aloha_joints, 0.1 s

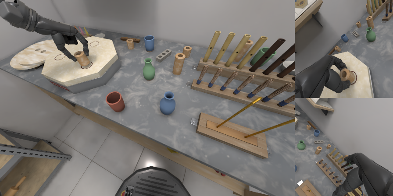R joints 161 46 -83 99 -78 105 -124, 463 -200 335, 0 0 -100, 100 0 0, 96, tips 15 -12 123, 21 106 124, 4 106 125, -13 107 122, -28 104 102. L joints 129 72 -86 95 102 -75 -5, 568 363 126, -1 -2 -100, -87 50 0, 31, tips 15 -22 125, 24 -68 126, 6 -68 125, -10 -43 56, -22 -42 51. Torso joints 79. Base. Camera 251 18 358, 54 15 -83, 18 -98 -7
[2.251, 1.255, -1.494, 1.650, 1.787, -1.306, -0.088, 0.32, 0.015, -0.022, 0.125, 0.024, -0.068, 0.126, 0.006, -0.068, 0.125, -0.010, -0.043, 0.056, -0.022, -0.042, 0.051, 2.802, 0.801, -1.441, 1.732, -1.358, 1.833, -2.171, 1.00, 0.015, -0.012, 0.123, 0.021, 0.106, 0.124, 0.004, 0.106, 0.125, -0.013, 0.107, 0.122, -0.028, 0.104, 0.102, 0.079, 0.000, 0.000, 0.000]

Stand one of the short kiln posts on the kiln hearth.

[2.228, 1.258, -1.497, 1.644, 1.797, -1.293, -0.095, 0.17, 0.016, -0.037, 0.121, 0.023, -0.059, 0.124, 0.006, -0.062, 0.123, -0.010, -0.043, 0.056, -0.021, -0.041, 0.051, 2.802, 0.801, -1.441, 1.733, -1.357, 1.833, -2.171, 1.00, 0.015, -0.012, 0.123, 0.021, 0.106, 0.124, 0.004, 0.106, 0.125, -0.013, 0.107, 0.122, -0.028, 0.104, 0.102, 0.079, 0.000, 0.000, 0.000]
